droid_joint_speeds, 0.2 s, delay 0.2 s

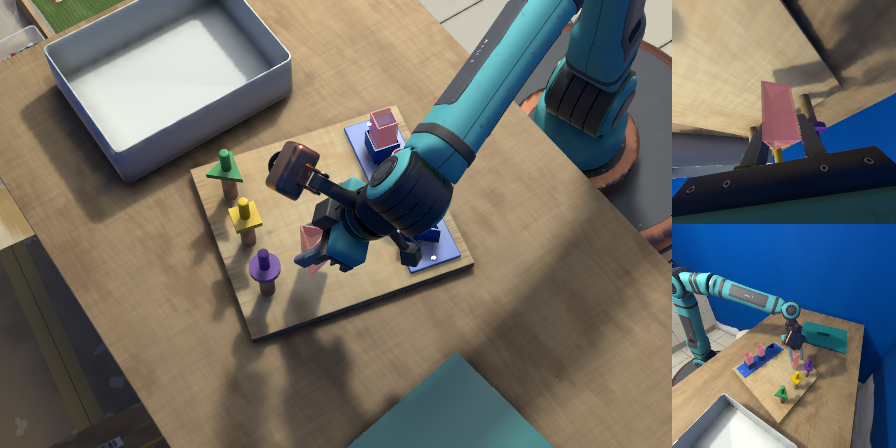R joints 4 6 98 -36 64 77, 757 -168 96, 21 -55 -81, 93 36 0, 37. Camera 1313 233 1373, -41 -26 -87, -54 84 0

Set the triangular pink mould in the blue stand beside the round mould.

[-0.05, -0.23, 0.21, 0.08, -0.24, -0.43, 0.69]
